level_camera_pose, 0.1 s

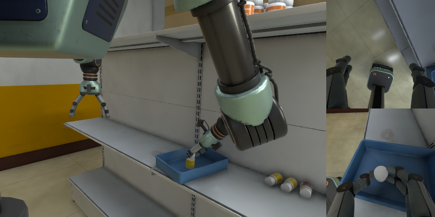R 124 330 801, -49 73 47, 68 0 73, 23, tips 0 -20 145, 12 21 147, -12 19 146. L -317 198 910, -5 100 -1, 98 5 17, 126, tips 0 75 145, 12 -74 147, -12 -74 147. Camera 1085, 0 18 98, 100 -2 0
R531582450451573547568500573023t500500500i500500500m500500500 L421549478495600499598505517126t500500500i500500500m500500500

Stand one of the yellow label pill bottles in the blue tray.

R531583450451573547568500573009t500515494i500486496m500488496
